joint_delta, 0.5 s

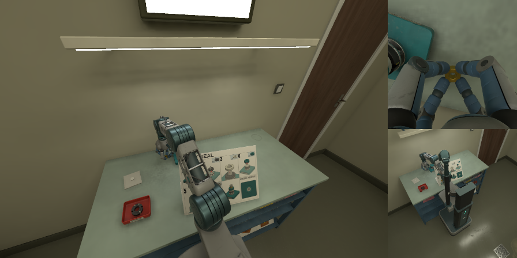R joints -3 -9 45 70 0 65 -53, 701 115 62, 0 0 -100, 42 91 0, 22, tips 0 -20 157, 21 0 157, 0 21 158, -21 0 157. Torso joints 586. Base. Camera 24 135 727, 79 -26 -56, -32 -95 0

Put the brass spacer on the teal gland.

R543531449406499647427485t500512494i482500491m500481490r516500492
